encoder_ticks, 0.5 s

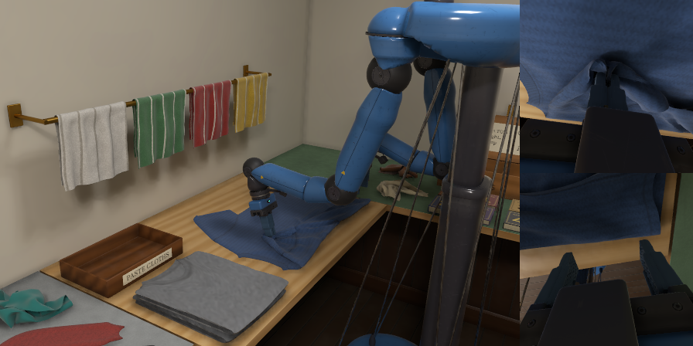R joints 6 -22 131 0 -110 -6, 289 -238 95, -1 0 -100, 0 -100 0, 80. L joints -4 12 84 1 -114 4, 439 187 34, -31 0 -95, 0 -100 0, 4. Torso joints 736. Base. Camera -316 1478 769, 50 -80 -33, -85 -53 2
2115,1800,3538,2045,801,1981,80,2004,2179,3005,2060,756,2095,4,736,0,0,2048

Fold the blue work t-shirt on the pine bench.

2114,1800,3540,2045,800,1982,40,2004,2179,3005,2060,756,2095,44,736,0,0,2048
